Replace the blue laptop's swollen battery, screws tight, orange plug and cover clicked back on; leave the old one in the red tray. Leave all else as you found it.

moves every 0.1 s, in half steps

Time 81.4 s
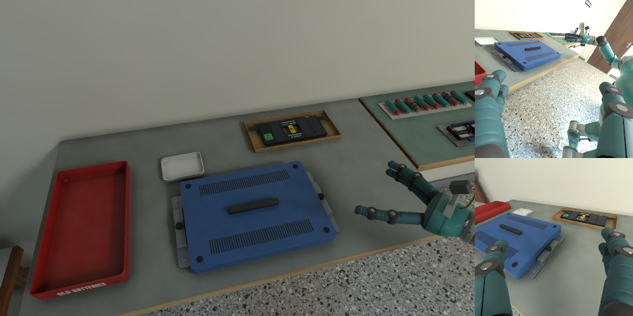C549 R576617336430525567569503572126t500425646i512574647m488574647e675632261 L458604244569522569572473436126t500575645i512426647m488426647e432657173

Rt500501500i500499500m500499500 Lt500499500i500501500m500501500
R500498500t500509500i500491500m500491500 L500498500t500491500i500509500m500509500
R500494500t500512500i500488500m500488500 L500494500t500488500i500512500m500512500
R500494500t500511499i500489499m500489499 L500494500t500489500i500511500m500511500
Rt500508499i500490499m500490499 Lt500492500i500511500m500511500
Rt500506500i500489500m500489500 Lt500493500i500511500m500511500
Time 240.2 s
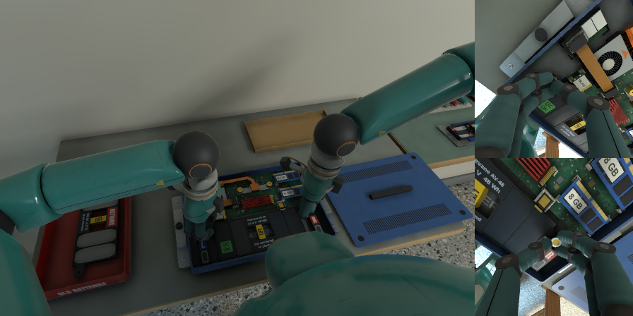C549 R543638337500600499549500587004t500489645i512513645m488508645e608547349 L487636324501600500549499587000t500505643i512491646m488495645e416581296

Lt500497499
R498500501500500500500t500510496i500494498m500496499 L498500501500500500500t500496498i500507497m500503498
hold
hold
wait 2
Rt500506497i500495498m500497499
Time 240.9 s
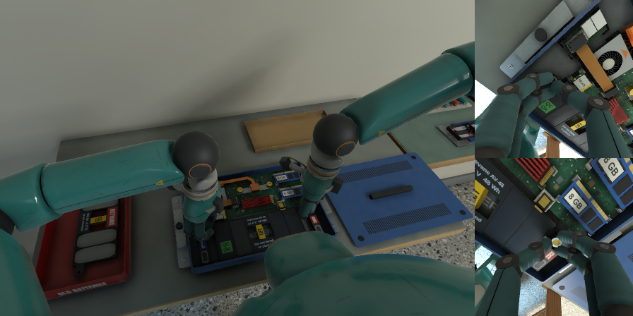C549 R543638337501600499550500587004t500490645i512513645m488508646e608547349 L487636324501600500549499587000t500505643i512491646m488495645e416581296

R500498502t500501500i500499500m500499500 L498500501500490500500t500501500i500502498m500498500
R500494502t500499500i500501500m500501500 L495500503500452502500t500509502i500495500m500492501
R500490502500490500500t500498500i500503500m500503500 L493500502500410502500t500513503i500492501m500488502
R499490504502452500500t500497500i500504500m500504500 L493500502500390502500t500514503i500491501m500488502
R499492504501410502500t500496500i500504500m500504500 L496500501500386500500t500508501m500492501
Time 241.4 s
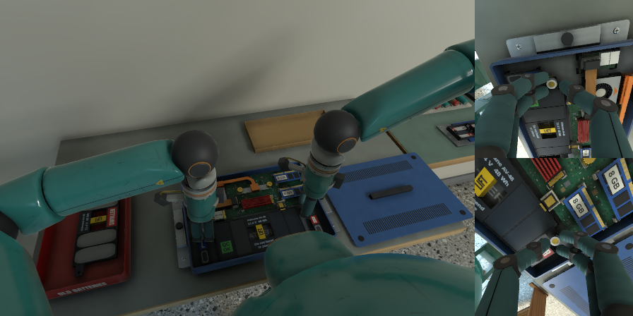C549 R543637338500600500527500596011t500486646i512517646m488511646e609546348 L485636324500600500486500599017t500518645i512484647m488484646e417583295

R501496502501392502500t500495499i500502500m500506500e502494499 L498500500500386500500t500503500i500498500m500497500
R504500501502388500500t500497499i500499500 L500500500500386500500
R502502500502388500500t500498500i500499501m500504501 L500500498500388500500t500499500
R500500502502386500500e499494498 L500500498500388500500
R501500502500386500500 L500508498500388500500
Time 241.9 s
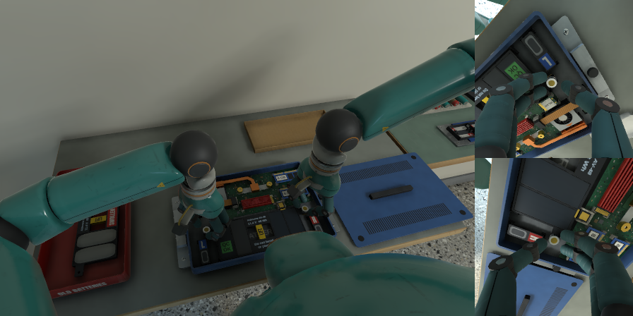C549 R543636338500600500429499570018t500482645i512517647m488517647e609545348 L485636324500600500406500535019t500519645i512483647m488482646e418589294

R501500502500388500500 L498512500502396500500
R502508500500388500500e498502501 L499510498500434500500
R500512502502396500500e495500503
R500508502502434500500
R500502500500476500500
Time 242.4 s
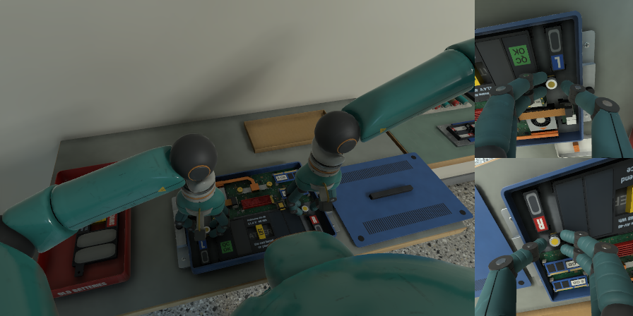C549 R543638339500600500400500496018t500482645i512517647m488517647e609545348 L485637324500600500400500496019t500518645i512483647m488482646e418593292

hold
hold
Rt500504500i500496500m500495500 Lt500497500i500504500m500503500
Rt500505500i500495500 Lt500496500i500505500m500504500
Rt500505500i500495500m500494500 Lt500496500i500505500
Rt500505500i500495500m500494500 Lt500496500i500505500m500504500
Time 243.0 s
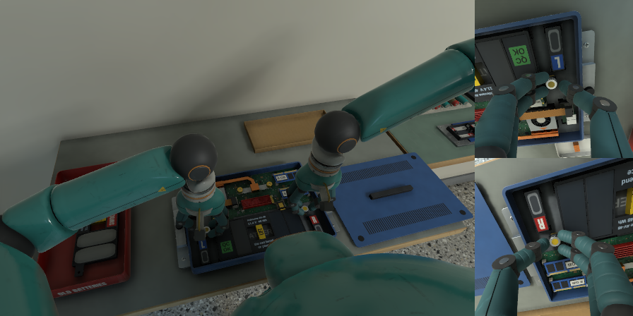C549 R543638339500600500400500496010t500486646i512513647m488512647e609545348 L485637324500600500400500497012t500515645i512486647m488486646e418593292

Rt500501500i500497500m500494500 Lt500496500i500500499m500504500
Ri500500499m500494500 Lt500496500i500500499m500504500
Rt500503499i500497499m500498499 Lt500501500m500504500
Rt500508497i500494498m500497498 Lt500499500m500499500
Rt500510496i500492497m500496497 Lt500496498i500504499m500502499
Rm500495497 L500502500t500491497i500507498m500505498
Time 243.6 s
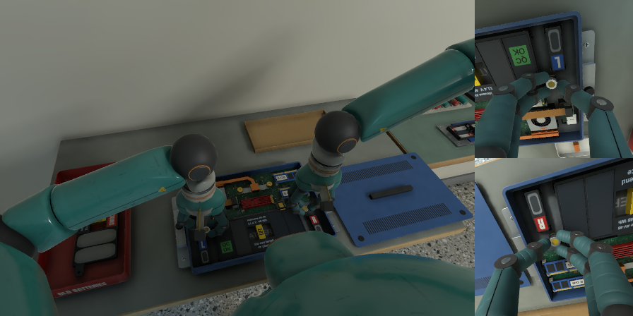C549 R543638339500600500400500496005t500488645i512512647m488508646e609545348 L485637324500600500400500497007t500512645i512486646m488489646e418593292

Rm500495498 Lt500491496i500508497m500507497
Lt500494497i500506498m500505498
Rm500496499
Lt500494498
R500500500500508500500 L500500500500506500500
R500500500500546500500 L500500502500546500500
R499500498500588500500 L500500502500588500500
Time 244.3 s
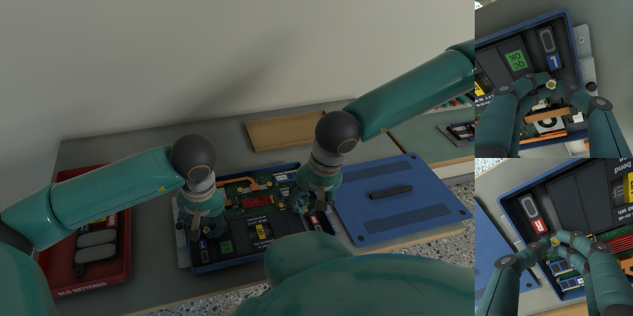C549 R543638339500600500402500520004t500488645i512511647m488507646e609545348 L485637324500600500402500521005t500511645i512486646m488490646e418592293

R499500498498608500500e500502500 L501500502500606500500
R499500498498610500500 L501500502500610500500t500493497i500506498
R496500499498610500500t500510496i500492497m500496498 L500500500500612500500i500507497m500505498
R496500499500612500500t500511496i500491497m500495498e500504502 L497502497500612502500t500491496i500510497m500504499
R496500501500612500500t500512495 L491504494497612503500i500513496m500503499
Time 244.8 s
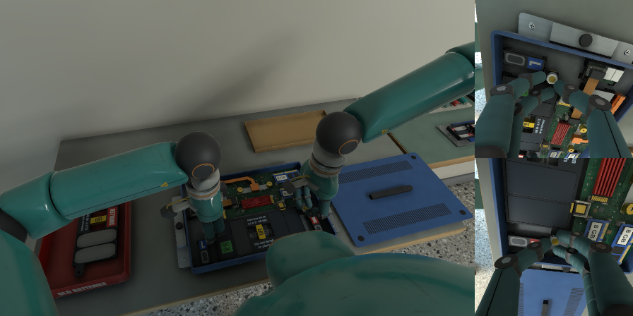C549 R544638338500600500468500595003t500488645i512511647m488505646e609546348 L488637325502600501468500595002t500507644i512481648m488495644e418586295

R496500501498612500500 L485504494499612504500
R495500503499608498500i500490496m500497499e500502500 L478504499501608506500t500498499i500512496m500500501
R495500503500568498500m500498499 L470506505501570506500t500498500i500511497m500501500
R497500505500524500500 L485508502t500497499i500510496
R497500505 Lm500502499
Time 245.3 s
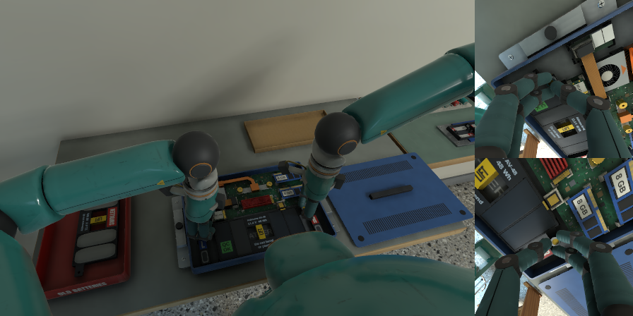C549 R543638338500600499529501596003t500489645i512511647m488505645e609547348 L487636325501600500529499596000t500504642i512489646m488495644e417582296

Lt500497499i500506498
R498500501500500500500 L498500501500500500500
hold
L500502502
hold
hold
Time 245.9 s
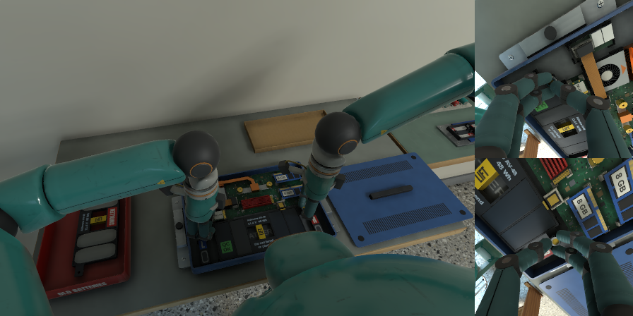C549 R543638338500600499529501596002t500489645i512512647m488505645e610547348 L487636325501600500529499596000t500504642i512489646m488495644e417582296

Rt500507497i500493497m500499499
R500498502500492500500t500502499i500498499m500499500 L498500501500492500500t500503501i500502499m500498501
R499494504502456500500t500499500i500501500m500501500 L496498501500456500500t500510503i500497500m500491502
R499490506502420500500t500498500i500502500m500503500 L494498500500420500500t500514503i500493501m500488502
R499492504502402500500t500497500i500503500m500505500e496488499 L492498498500402502500t500512503i500493501m500488502
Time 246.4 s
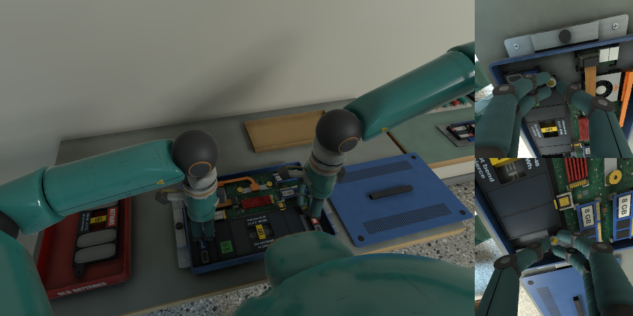C549 R543636338500600500489500599006t500487645i512513647m488506645e610546348 L486636325500600500490500599011t500514645i512485646m488487646e417583295

R500498502502398499500t500495500i500506500m500508501e496490499 L494500499500398500500t500507501m500491501
R502500500502400500500t500495500i500504500m500509501 L498500500500400500500i500498500m500497500
R501500502502400500500 L500498500500398500500
R502504500500398500500m500505501e498496501 L500502498498398500500m500501500
R500502500500398500500 L500502498500400500500
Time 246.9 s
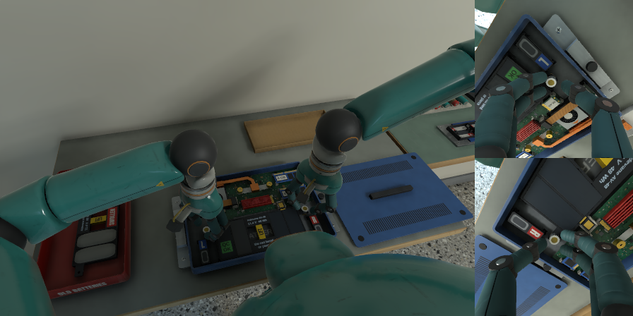C549 R543637339500600500413500549018t500482645i512518647m488516646e609545348 L485636324500600500413500549019t500519645i512482647m488482646e417588294

R500504502500400500500 L500508498500400500500
R501510502502406500500 L500510500500406500500
R500510500502442500500 L500508500500442500500
R500504498500478500500 L500504500500478500500
hold
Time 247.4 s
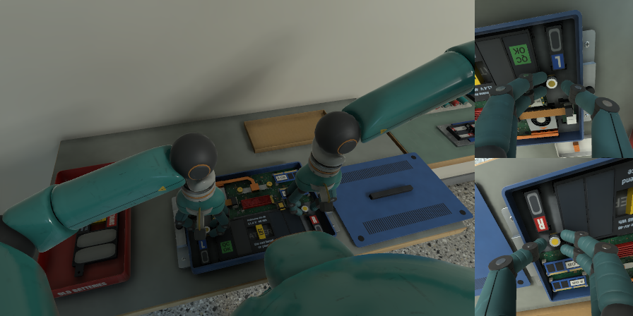C549 R543638339500600500400500496019t500482645i512518647m488517647e609546348 L485637324500600500400500496019t500519645i512482646m488482647e418593293

hold
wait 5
Rt500505500i500494500m500495500 Lt500495500i500505500m500505500
hold
Rt500505500i500494500m500494500 Lt500495500i500505500m500505500
Rt500505500i500494500m500494500 Lt500495500i500505500m500505500
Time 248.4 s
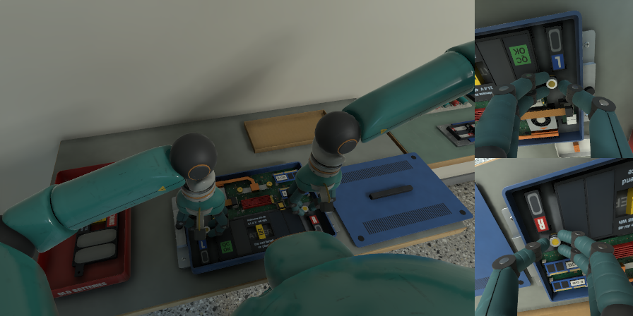C549 R543638339500600500400500496010t500486646i512513647m488512647e609546348 L485637324501600500400501496011t500514645i512486647m488487647e418593292

Rt500501500i500499499m500494500 L498502500t500495500i500499500m500505500
Rm500494500 Lt500499500i500499500m500505500
Rt500503499i500496498m500498499 Lt500499500i500502500m500501500
Rt500507497i500492498m500497498 Lt500495498i500506499m500503499
Rt500510496i500490497m500496497 Lt500491496i500509497m500506497
Ri500491497 Lt500488495i500510496m500508496
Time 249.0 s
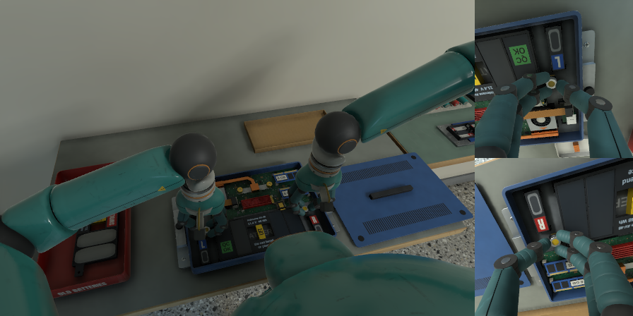C549 R543638339500600500400500496005t500488645i512511647m488508646e609546348 L485637324501600500400501496005t500511645i512487647m488491646e418593292

Rm500495498 Lt500489495
Li500510497m500506498
Li500510496
Lm500504499
R500500500500526500500e496494499 L500502500500526500500
R498500500500570500500t500509496 L500502500500570500500
R498500500498600500500i500491497m500495498 L500502500500600500500
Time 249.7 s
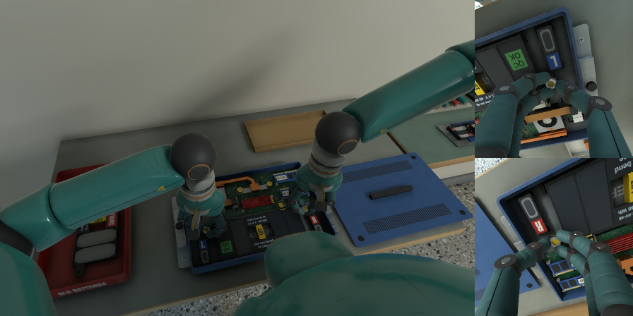C549 R543638339500600500402500521005t500488645i512511647m488508646e609546348 L485637324501600500402501520003t500510645i512487646m488493646e418591293

R498500500498608500500t500510496 L500502500500610500500
R498500500500612500500t500511496i500491497m500494498e500502500 L500500500500612500500
R498500500500612500500t500512495m500494497 L499502498500612502500
R496500501500612500500i500490496 L495502495500614502500t500492497i500513496m500503499
R496500501498612500500e498502501 L489504493499614504500t500492497m500502499
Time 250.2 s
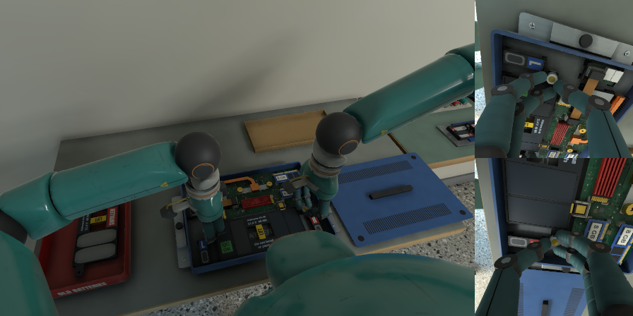C549 R543638338500600500468500595004t500488645i512511647m488506646e610547348 L488637325502600501467500594001t500507644i512482648m488496645e418586295

R496500501499612498500m500496498 L481504495499614504500
R495500503499612498500 L473504502501614506500m500502499
R495500505500612498500 L478504505501614504500t500495498i500513496m500503499e492472500
R497500505500612500500 L487510501500614502500i500512496e496476501
R497500505500612500500 L494510500500612502500
